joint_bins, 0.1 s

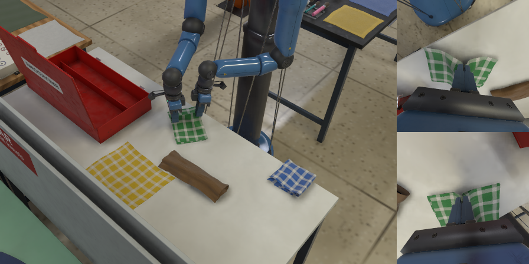R joints -28 11 80 2 -91 -118, 454 -11 51, -2 3 -100, -56 -83 -2, 5. L joints -30 -9 105 -1 -89 -4, 369 50 67, 13 -6 -99, 57 82 3, 4. Torso joints 828. Base. Camera 1357 899 1305, -53 -45 -72, -67 74 3

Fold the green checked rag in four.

128 128 129 128 127 128 18 128 128 128 128 128 128 0 128 128 128 128
